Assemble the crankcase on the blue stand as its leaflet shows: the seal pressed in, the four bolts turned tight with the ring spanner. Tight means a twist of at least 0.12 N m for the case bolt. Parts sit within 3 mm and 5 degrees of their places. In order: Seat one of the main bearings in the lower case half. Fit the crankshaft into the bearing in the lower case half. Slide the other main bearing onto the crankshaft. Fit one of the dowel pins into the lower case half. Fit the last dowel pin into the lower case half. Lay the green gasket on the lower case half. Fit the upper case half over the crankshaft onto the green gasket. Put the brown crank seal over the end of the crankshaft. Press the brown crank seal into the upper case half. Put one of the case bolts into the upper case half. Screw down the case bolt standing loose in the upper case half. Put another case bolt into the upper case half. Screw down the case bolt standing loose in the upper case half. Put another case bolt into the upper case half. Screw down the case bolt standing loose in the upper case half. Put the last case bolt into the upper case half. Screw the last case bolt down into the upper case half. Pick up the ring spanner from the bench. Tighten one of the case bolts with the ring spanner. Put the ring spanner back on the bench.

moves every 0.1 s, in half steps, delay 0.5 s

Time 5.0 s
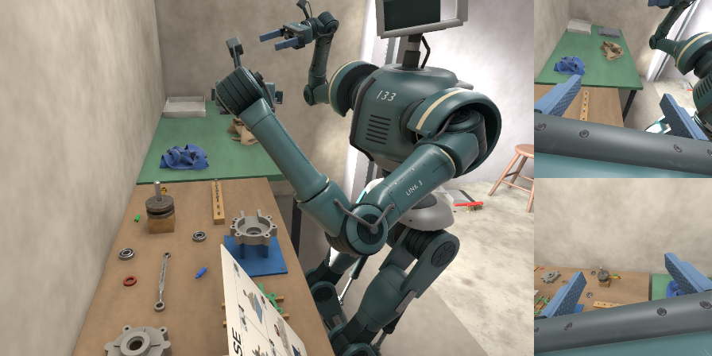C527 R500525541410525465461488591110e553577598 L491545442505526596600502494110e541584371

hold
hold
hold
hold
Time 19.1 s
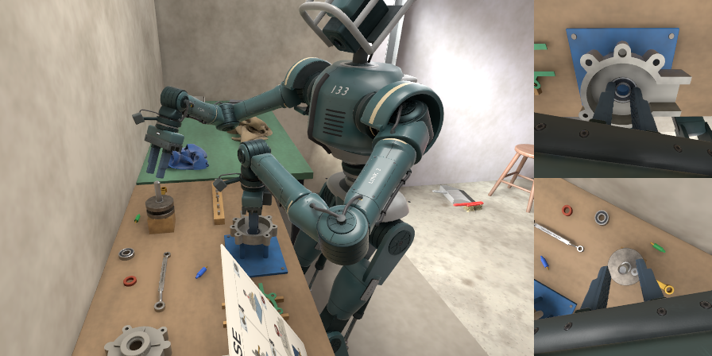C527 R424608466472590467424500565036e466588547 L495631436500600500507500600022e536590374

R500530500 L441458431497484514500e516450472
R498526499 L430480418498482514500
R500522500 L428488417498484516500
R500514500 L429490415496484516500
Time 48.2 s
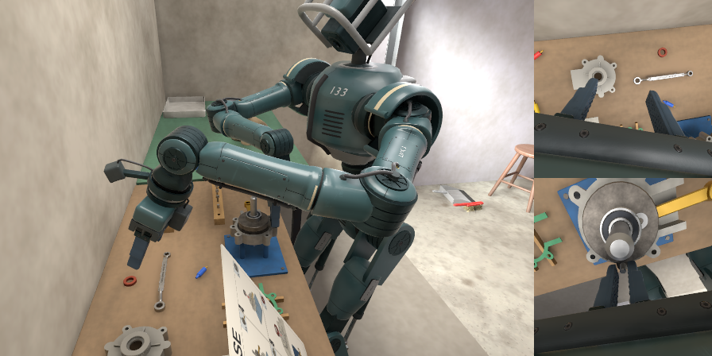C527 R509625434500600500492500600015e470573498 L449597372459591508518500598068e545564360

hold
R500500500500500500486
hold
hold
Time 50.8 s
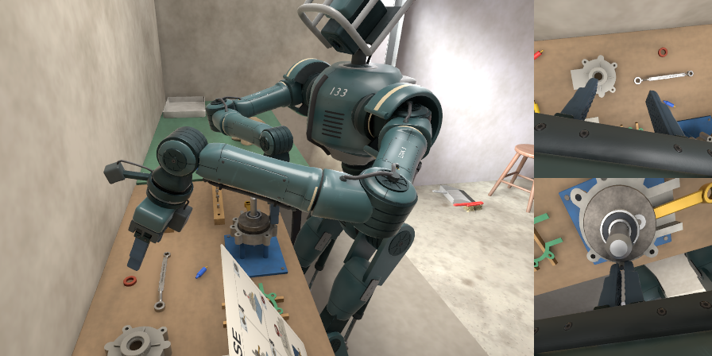C527 R508622435500600500492500600011e469571499 L449598371459591508518500598068e545564360

R434522579500488500500
R435534575502490501500
R436544573503490499500
R439554570500490500500
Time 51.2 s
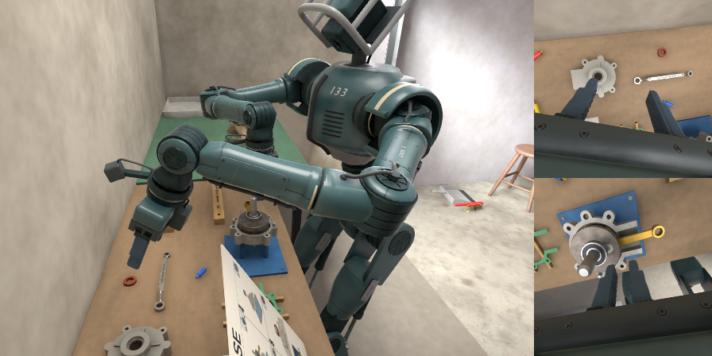C527 R496613448500600500485500599018e462567514 L449597372459591508518500598068e545564360

R443560567500490500500
R446560564500490500500
R448558559502492501500
R463552543
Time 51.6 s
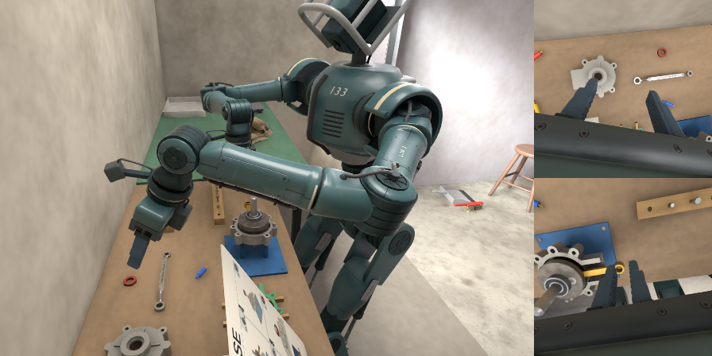C527 R482616465500600500477500597018e459568536 L449597372459591508518500598068e545564360

R479542526500496500500
R492524510
hold
hold
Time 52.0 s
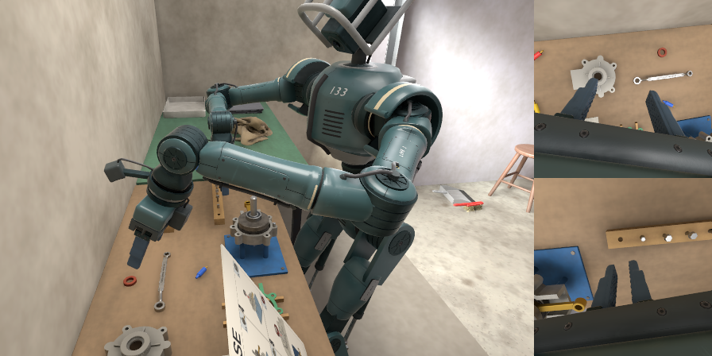C527 R470628479501600500470500595018e462573554 L449597372459591508518500598068e545564360

hold
R500500500
hold
R500508500
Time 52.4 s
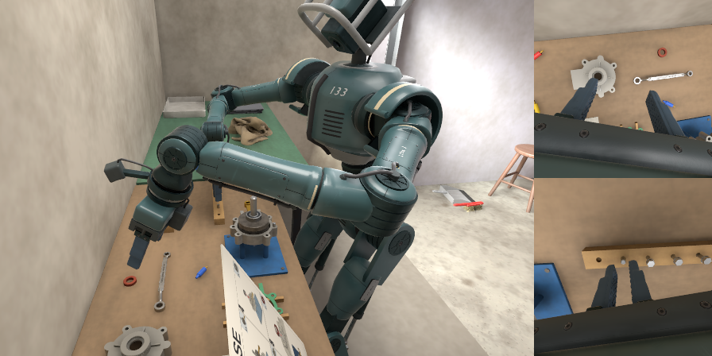C527 R465637486501600500466500594018e464575561 L449597372459591508518500598068e545564360

R500524500
R500534500
R500534500499500502500
R500524500
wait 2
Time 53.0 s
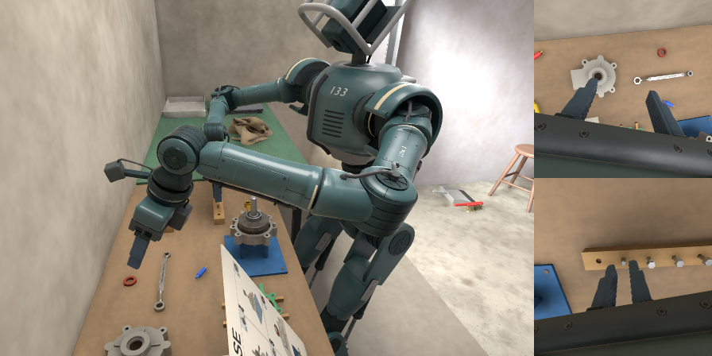C527 R465638486500600500467500594018e464575560 L449597372459591508518500598068e545564360

hold
R500500500500500500482
hold
hold
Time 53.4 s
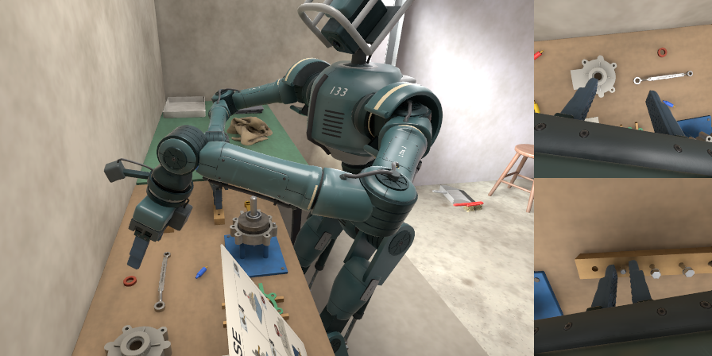C527 R465644486500600500466500594018e465578560 L449597372459591508518500598068e545564360

hold
hold
hold
hold
hold
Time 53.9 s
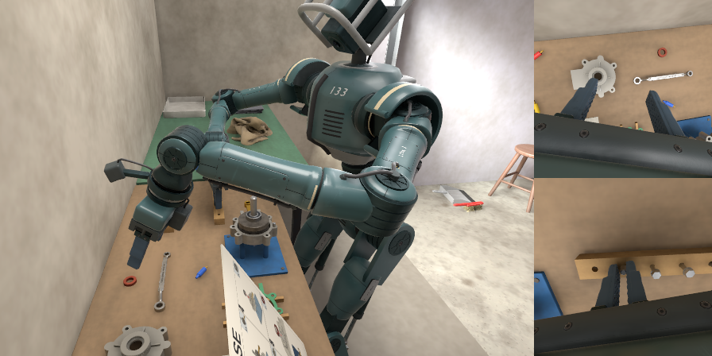C527 R465644486499600500466500594008e465578560 L449597372459591508518500598068e545564360

R500478500
R501456496
R507436477
R515430452
R521432431e477476428
R526442420e479476414
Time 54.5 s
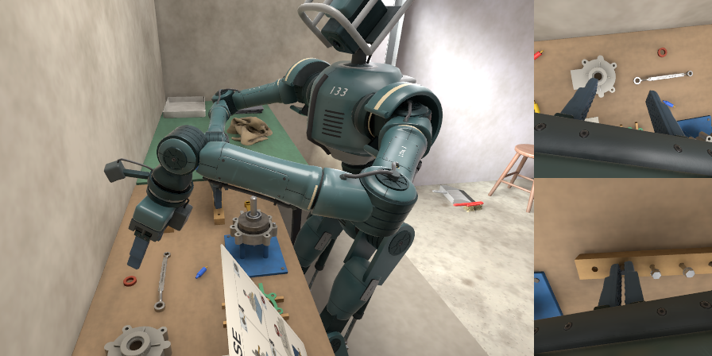C527 R465644486500600500466500594007e465578560 L449597372459591508518500598068e545564360

R528448414e484478407
R528450414
R528448414
R529450412
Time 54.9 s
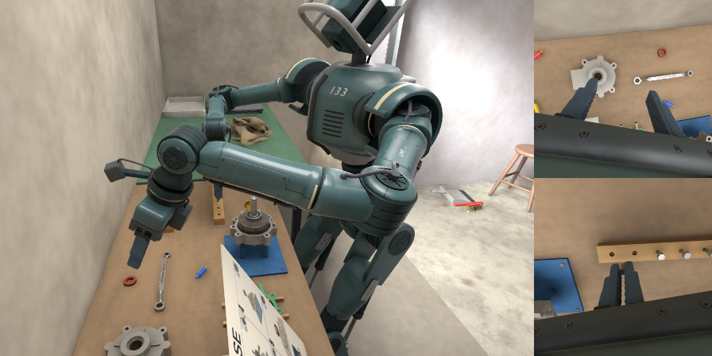C527 R467631479499600500467500594007e463574556 L449597372459591507518500598068e545564360

R530460411
R530476409
R530504411
R526532420
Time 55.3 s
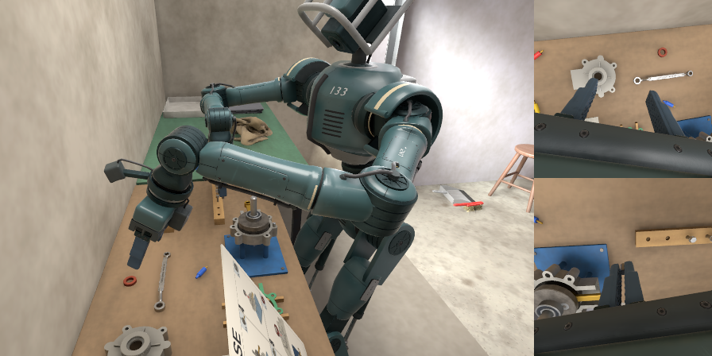C527 R473619461499600500467500594007e459570537 L449597372459591507518500598068e545564360

R516546448
R506544479498500499500
R500526496
hold
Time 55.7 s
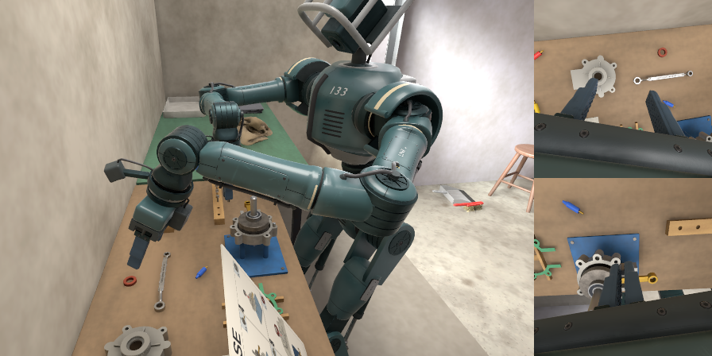C527 R479612442499600500467499594007e461565517 L449597372459591507518500598068e545564360

R500502500
hold
R499502502
R499506502
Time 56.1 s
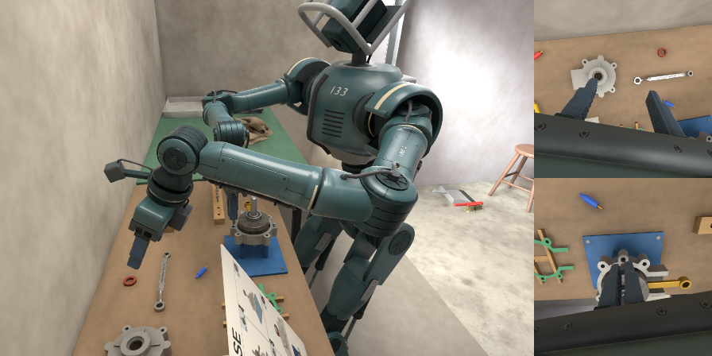C527 R482621433500600500467500594007e465569506 L449597372459591508518500598068e545564360

R500512500503500499500
R500516500
R500516500
R500516500
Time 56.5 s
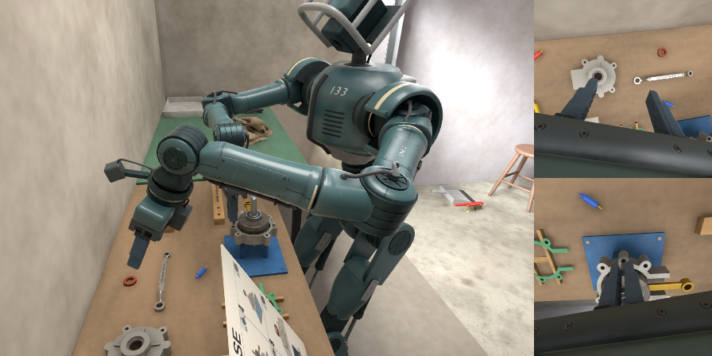C527 R482621433500600500467500594007e465569506 L449597372459591508518500598068e545564360

R500514500
R500510500
R500508500
hold
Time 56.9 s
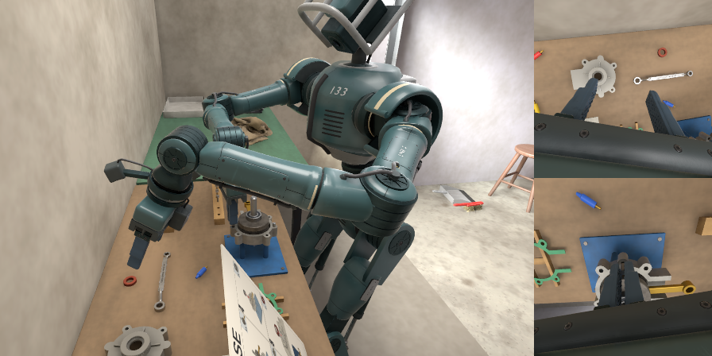C527 R482624433500600501467499594007e466570506 L449597372459591508518500598068e545564360

hold
R500504500
R500502500500500500510
R500502500500500500508
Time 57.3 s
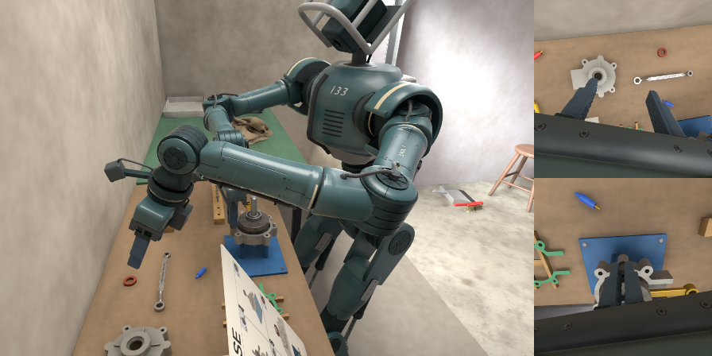C527 R482625433500600501467499594007e466571506 L449597372459591508518500598068e545564360

R500500500
hold
R500496500
R500486500
R500478500
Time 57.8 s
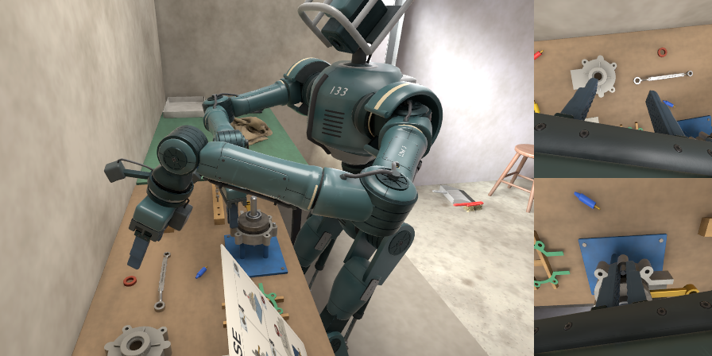C527 R482626433500600501467499594015e466571506 L449597372459591508518500598068e545564360

R500482500
hold
hold
R500500500500500500486
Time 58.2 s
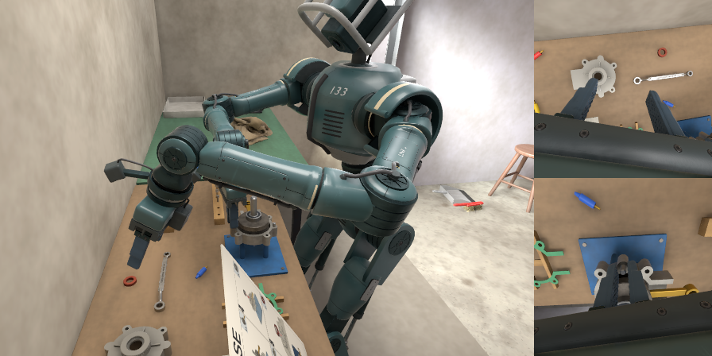C527 R482625433500600501467499594015e466571506 L449597372459591508518500598068e545564360

hold
hold
hold
R500502500
R500508500
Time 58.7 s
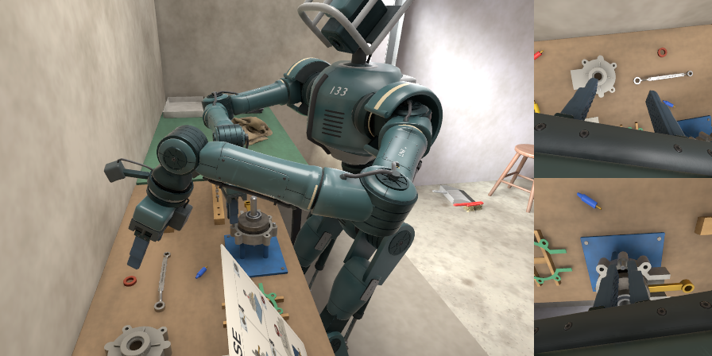C527 R482622433500600501467499594015e465570506 L449597372459591508518500598068e545564360

R500516500
R500518500
R500522500
R500528500
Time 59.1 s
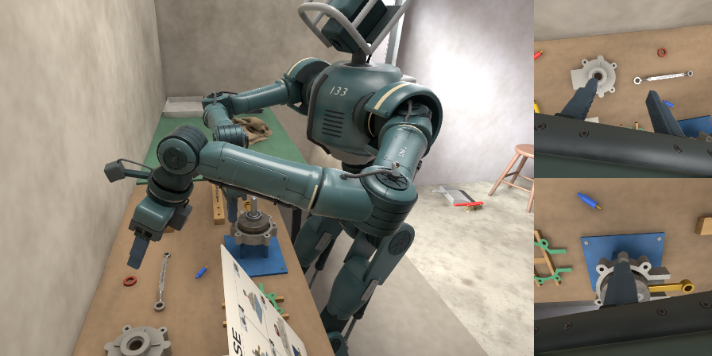C527 R482622433500600501467499594000e465570506 L449597372459591508518500598068e545564360

R499530502
R499536502
R499542502
R499544502
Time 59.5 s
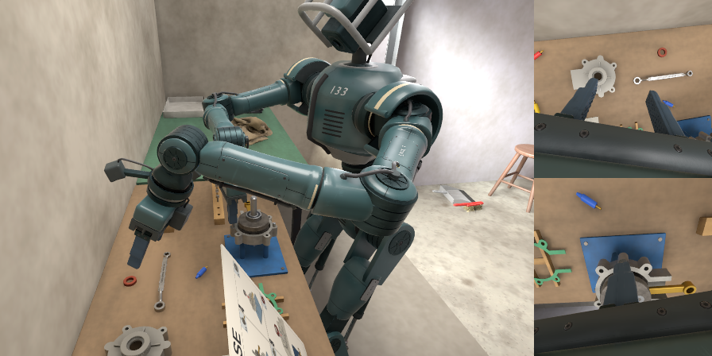C527 R482624433500600500467500594000e466571506 L449597372459591507518500598068e545564360

hold
hold
R499520502 L512518507498512495500
R499492504503500499520 L530534521496526490500
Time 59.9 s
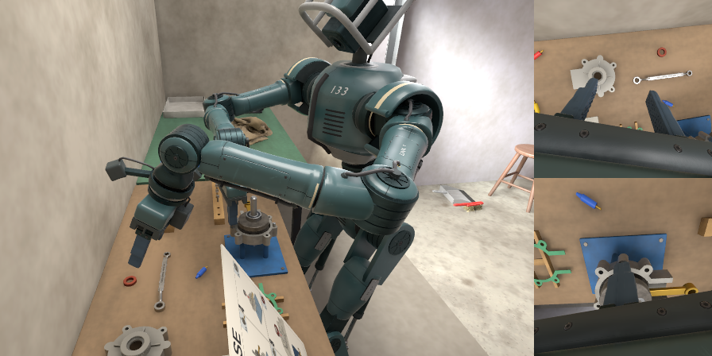C527 R482625433499600500467500594000e466571506 L449597372458591507518500598068e545564360

R493458523501496498500 L551550534494542487500
R488428547498492499500 L568558545492552484500
R480440576500488500500 L577566550490556481500
R472474596500484500500 L577568550490558481500
R468506606500484500500 L576570548488560482500
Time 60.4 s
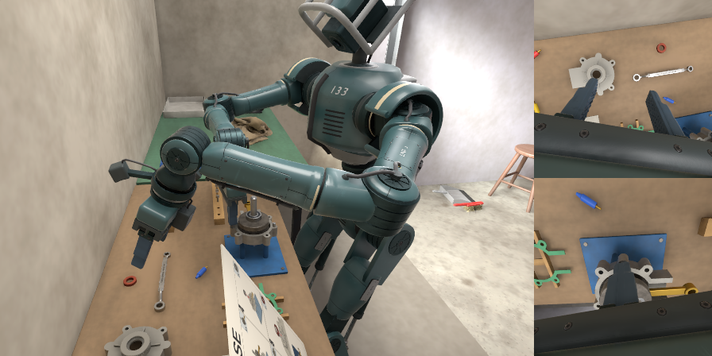C527 R482624433500600500467500594000e466571506 L451600373461592509523501597068e545564360

R470526607500484500500 L576570548484558485500
R472540603502484501500 L574568547484558487500
R470544602502484501500 L575568545483558489500
R470546602501484498500 L573568543483556489500
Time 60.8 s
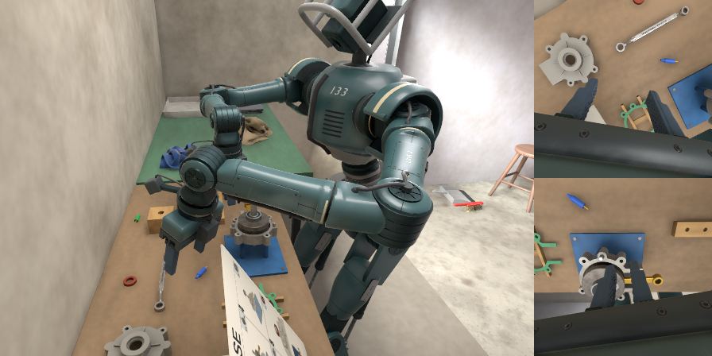C527 R478614444500600500461500592020e462566514 L465612382477596514557502582068e550568358

R470544600500484500500 L568564540484550491500
R470544600500484500500 L547556528488536493500
R473544595502486501500 L526544515493522495500
R479542569502490501500 L510524506497510497500
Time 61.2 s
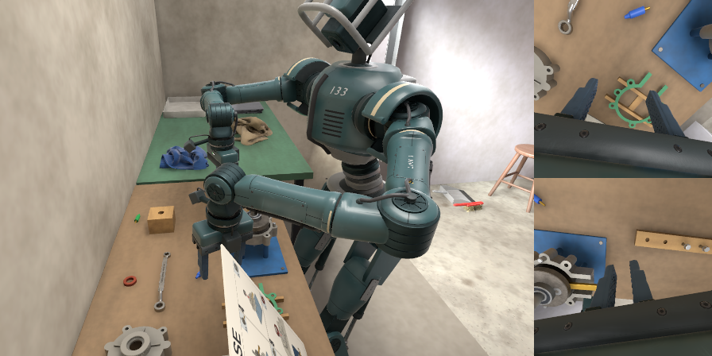C527 R472619467500600500450500587020e459568538 L481627392492599510587502550068e554572357

R488538540500492500500 L502508501500504500500
R495522517
R498508506 L500500500
hold
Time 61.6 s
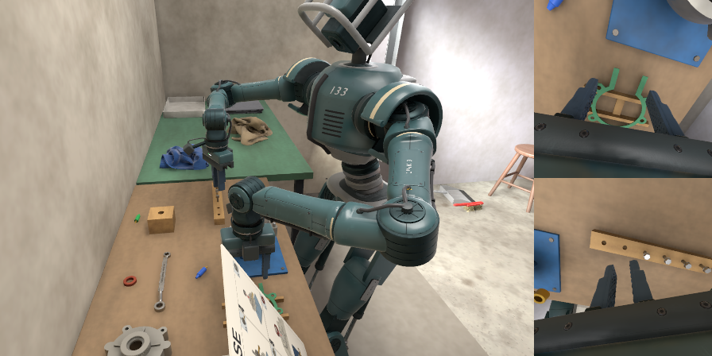C527 R466628488500600500440500580020e464571561 L493639399500600500598500520068e556576358

hold
L503516499
L504530500e499504502
L504534500
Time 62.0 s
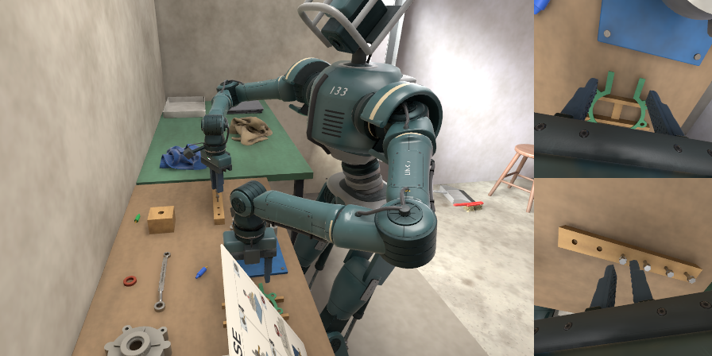C527 R464635496500600500436500577020e468572570 L494641400500600500599500516068e556577358

L500526500
L502516501
hold
hold
hold
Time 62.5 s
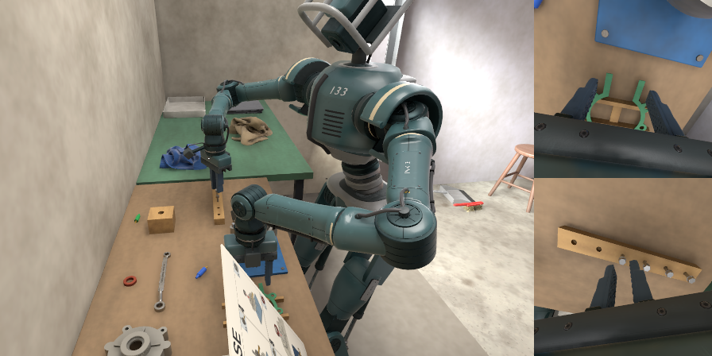C527 R463635496500600500436500577020e468572571 L495644400500600500599500517068e556578358

L500500500498500499487
hold
L500500500500500500500
hold
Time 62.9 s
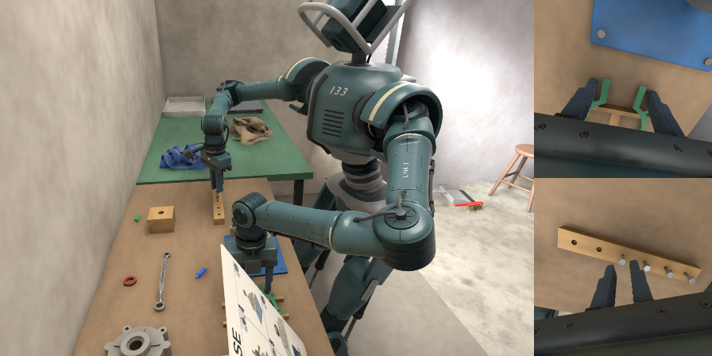C527 R463635496500600500436500577020e468572570 L495648400500600500599500517068e556579359

hold
hold
L500478500
L499450502
L497420512
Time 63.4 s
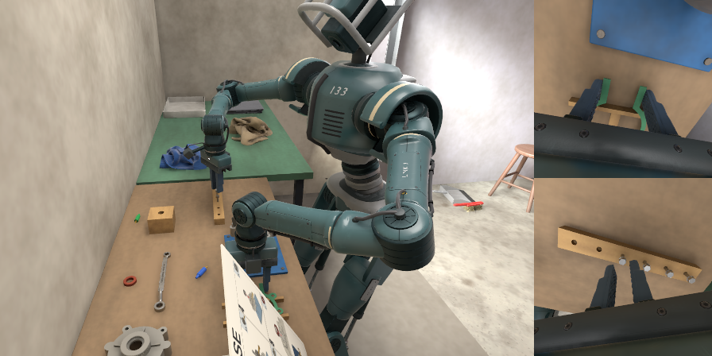C527 R463635496500600500436500577020e468572570 L495648400500600499599500517056e556579359

L497402523
L498394532
L498394538
L498398547
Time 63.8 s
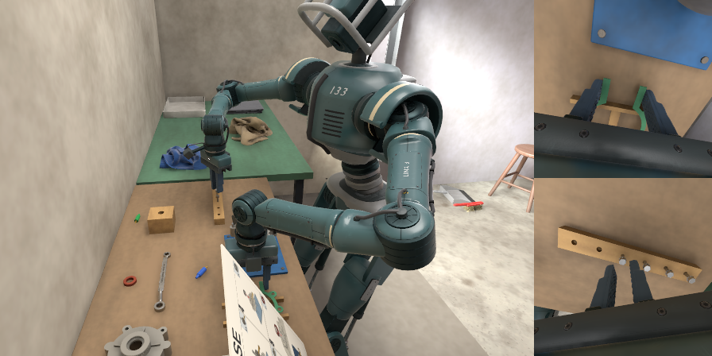C527 R463635496500600500436500577020e468572570 L495645400500600500599500517056e556578358

L496406559
L497416572
L495428582e431464533
L496454595e424460543
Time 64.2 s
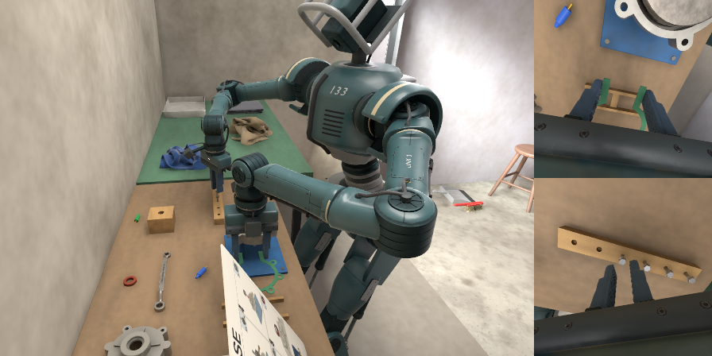C527 R463635496500600500436500577020e468572570 L495625405500600499599500517056e554572358

L496482606e421462552
Re498496499 L495498610e423478562
L494502605e425490569
L497506583
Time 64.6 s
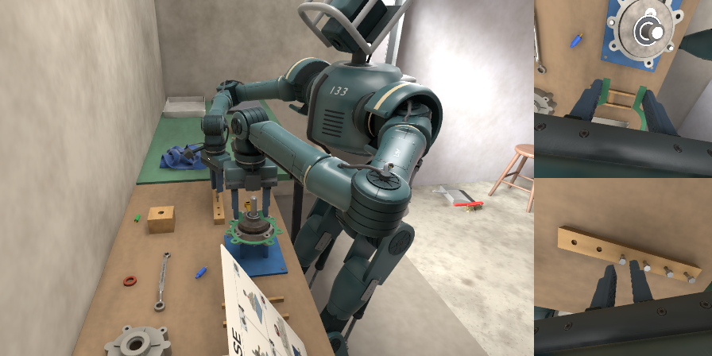C527 R463635496500600500436500577020e468572570 L494605418500600499599500517056e543565361

L499510556502498501500
L498508527
L498504510
hold
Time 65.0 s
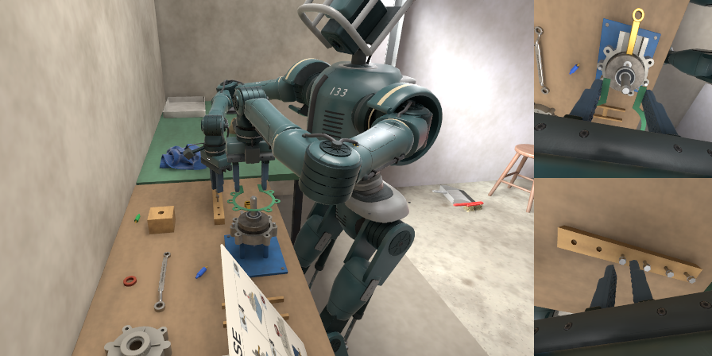C527 R463635496500600500436500577020e468572570 L493601440500600499599500517056e527558372

hold
L501524498
L501550498498502499500
L501570496499502497500
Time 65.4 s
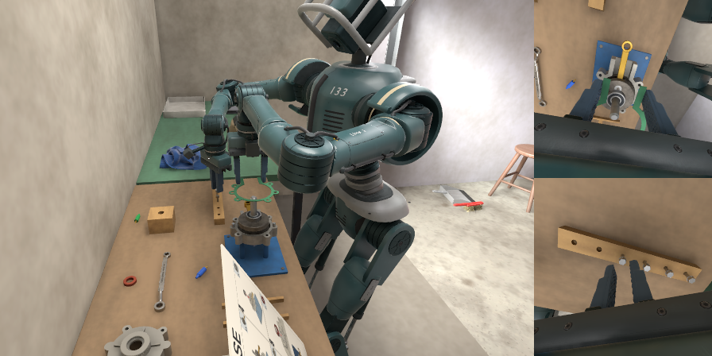C527 R463635496500600500436500577020e468572570 L493603450500600499598500518056e519558381

L499576497
L501570498
L500556500
L500532500
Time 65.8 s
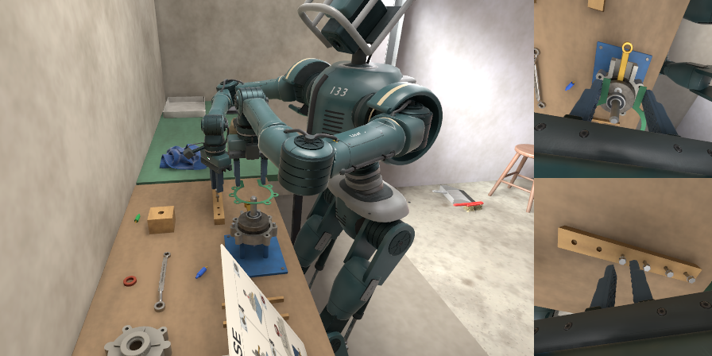C527 R463635496500600500436500577020e468572570 L493606450500600500598500517056e519559381

hold
hold
hold
hold
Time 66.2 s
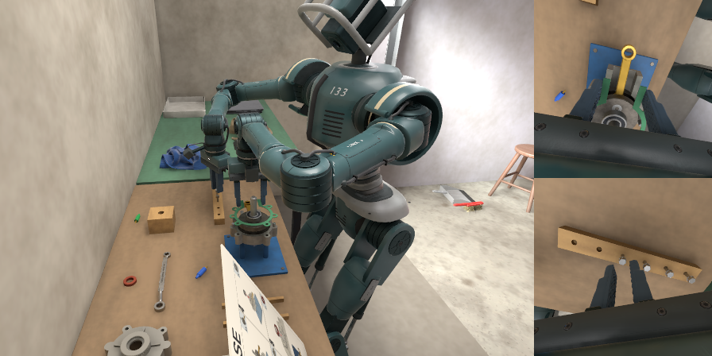C527 R463635496500600500436500577020e468572570 L493621450501600499599499517056e519567380

L500500500
L499502502499498502500
L499504502
L500506500
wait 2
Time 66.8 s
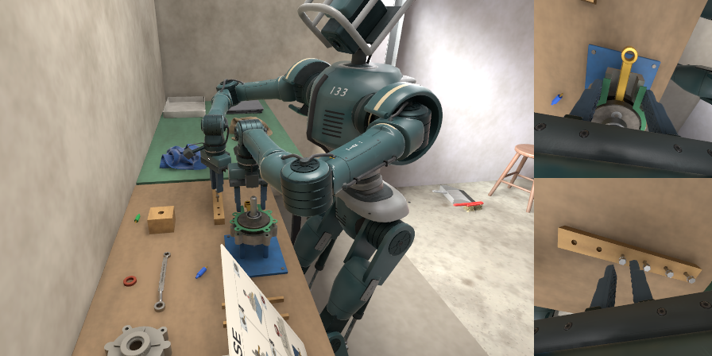C527 R463635496500600500436500577020e468572570 L493624450501600499599499517056e520569380

L500502500
L502502501
hold
L499502502
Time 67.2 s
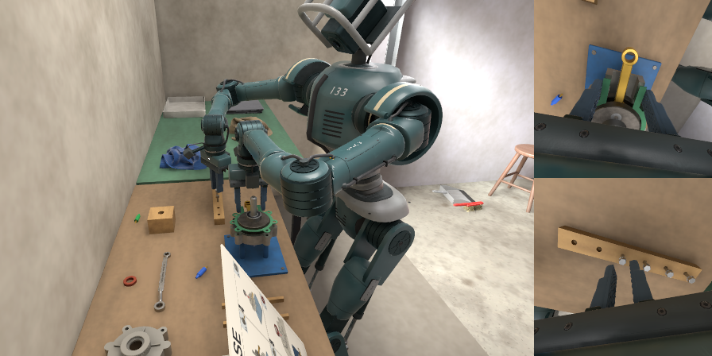C527 R463635496500600500436500577020e468572570 L493624450500600499598500518056e520570381

hold
L500502500
L501502498
L500504500
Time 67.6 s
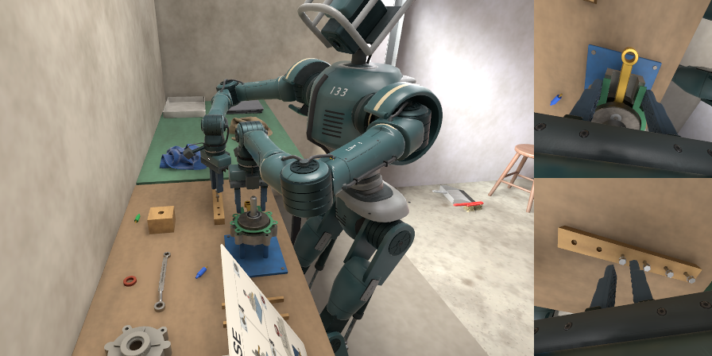C527 R463635496500600500436500577020e468572570 L493625450500600499598500518056e520570381

L500506500
hold
L500502500
hold
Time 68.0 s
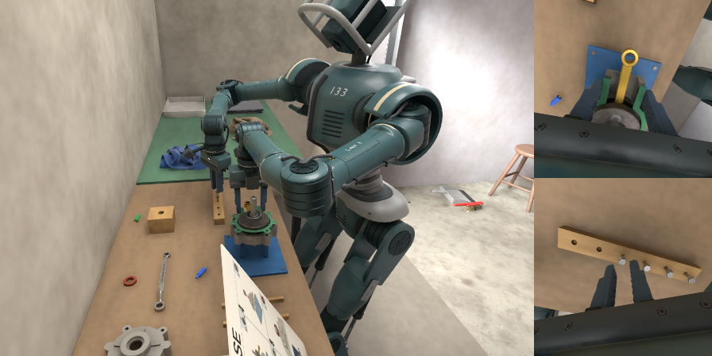C527 R463635496500600500436500577020e468572570 L493625450500600499598500518056e520570381

hold
L500500500500500500508
hold
hold
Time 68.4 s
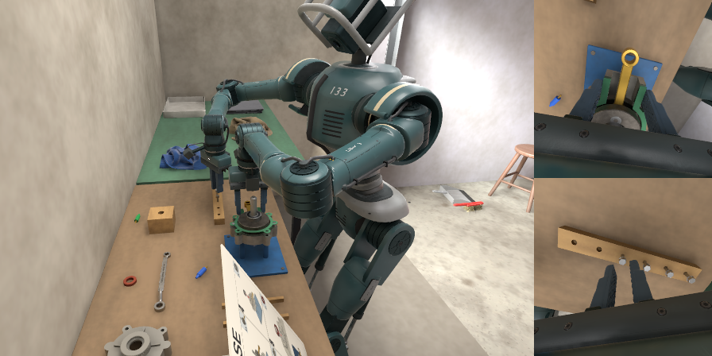C527 R463635496500600500436500577020e468572570 L493626450500600499598500518056e520570381

hold
hold
hold
L500476500
L500446500
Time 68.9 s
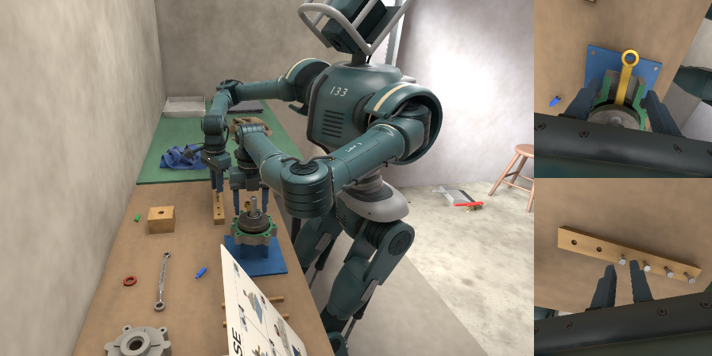C527 R463635496500600500436500577020e468572570 L493626450500600499598500518064e520570381

L498416499
L496398494502498501504
L486402475506480502500
L472420452507460503500
L456462426510442506500
L446498409511430511500
